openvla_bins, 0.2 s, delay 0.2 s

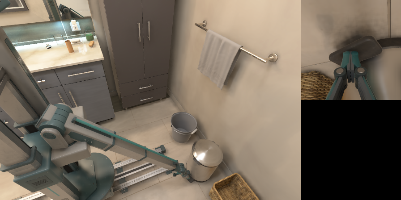R 350 720 1416, 42 64 64, -5 -69 73, 0. Base. Camera 1559, 0 -73 -69

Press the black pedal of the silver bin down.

128 135 135 128 128 128 0 128 128 128
